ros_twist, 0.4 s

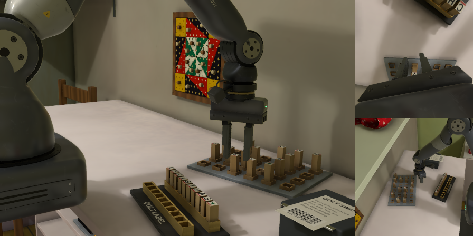R 502 -68 84, -1 0 -100, -56 83 0, 32. Base. Camera -77 -730 351, 53 82 -21, 84 -54 1

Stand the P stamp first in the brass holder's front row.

twist: {linear: {x: 0.179, y: 0.145, z: 0.000}, angular: {x: -0.02, y: 0.00, z: -0.87}}
gripper: {position: 0.032}
cmd_vel: {linear: {x: 0.000, y: 0.000}, angular: {z: 0.000}}
